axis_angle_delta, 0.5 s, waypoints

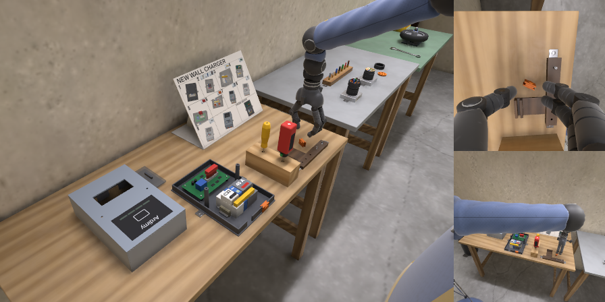R 651 -852 82, -4 1 -100, -99 10 4, 48, tips 0 -36 177, 15 34 178, -15 35 178. Base. Camera 202 212 790, 50 -62 -60, -77 -64 2

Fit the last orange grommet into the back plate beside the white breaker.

position: -0.2 -0.2 -4.9; rotation: -0.10 0.00 -0.99 4.9; gripper: 4.8; thumb: 0.0 0.0 0.0; index: 0.0 0.0 0.0; middle: 0.0 0.0 0.0
base: 0.0 0.0 0.0
